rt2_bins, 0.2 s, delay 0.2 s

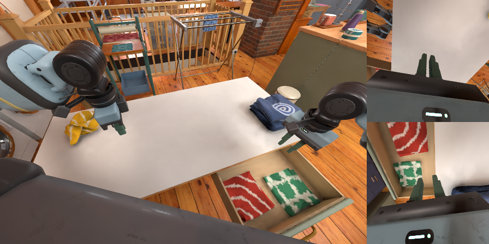R 484 -296 915, 0 1 -100, 77 63 1, 24. L 383 259 990, 0 2 -100, 81 59 1, 8. Base. Head 12 50. Camera 185 15 1317, 63 13 -77, 21 -98 0

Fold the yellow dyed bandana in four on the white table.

0 128 128 128 128 128 128 199 128 128 128 128 128 128 234 138 145 152 128 128
